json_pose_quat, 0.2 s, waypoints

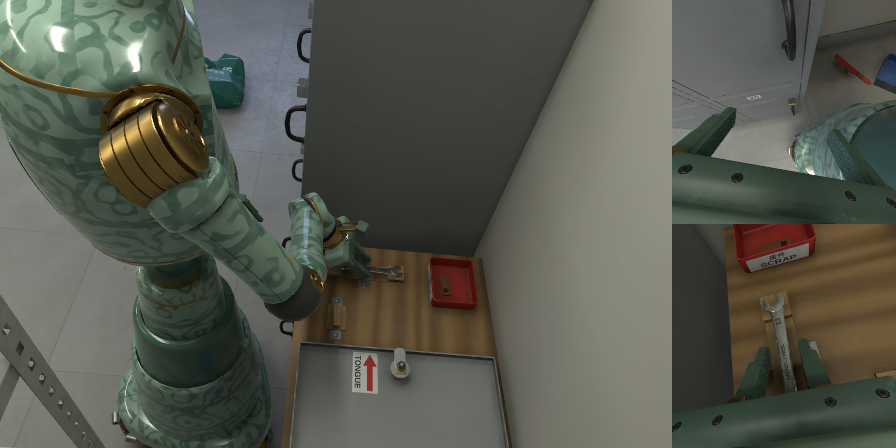R 411 -96 879, 62 -21 -76, -32 -95 0, 35. L 187 192 688, 54 -22 -81, -62 -76 -21, 110. Base. Camera 68 -761 1888, 23 60 -76, 96 -26 9
{"right": {"position": [0.411, -0.096, 0.879], "rotation": [0.055, 0.925, -0.150, 0.345], "gripper": 0.035}, "left": {"position": [0.187, 0.192, 0.688], "rotation": [0.002, 0.887, -0.347, 0.305], "gripper": 0.110}, "base": [0.000, 0.000, 0.000]}

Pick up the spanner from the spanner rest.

{"right": {"position": [0.414, -0.096, 0.874], "rotation": [0.054, 0.925, -0.149, 0.345]}}
